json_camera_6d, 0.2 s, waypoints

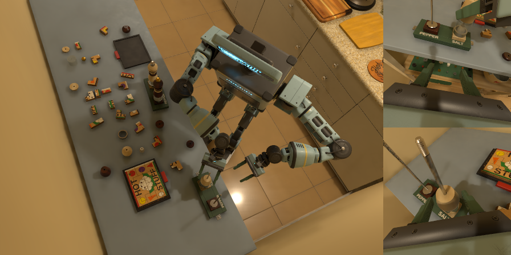R 75 254 1456, -34 91 23, -93 -36 5, 68. L 246 241 1534, -77 52 36, -41 -84 35, 62. Base. Camera 1514, 10 -43 -90
{"right": {"position": [0.075, 0.254, 1.456], "rotation": [-0.130, 0.195, -0.972, -0.931, -0.361, 0.052], "gripper": 0.068}, "left": {"position": [0.246, 0.241, 1.534], "rotation": [-0.486, -0.119, -0.866, -0.411, -0.843, 0.347], "gripper": 0.062}, "base": [0.000, 0.000, 0.000]}

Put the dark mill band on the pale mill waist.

{"right": {"position": [0.086, 0.222, 1.450], "rotation": [-0.129, 0.195, -0.972, -0.932, -0.360, 0.051], "gripper": 0.065}, "left": {"position": [0.238, 0.239, 1.534], "rotation": [-0.485, -0.116, -0.867, -0.415, -0.842, 0.345], "gripper": 0.062}, "base": [0.000, 0.000, 0.000]}
